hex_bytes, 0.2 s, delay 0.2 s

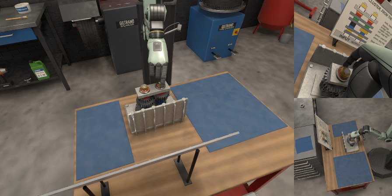R 40 471 611, 0 100 2, -4 2 -100, 58, tips 20 5 149, 22 112 150, 8 52 89, -13 49 80. Base. Camera 666, -4 70 71, 100 6 0

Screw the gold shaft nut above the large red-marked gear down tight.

7E47F38098008008008198008008007F87E28038008008008008008008038007FD
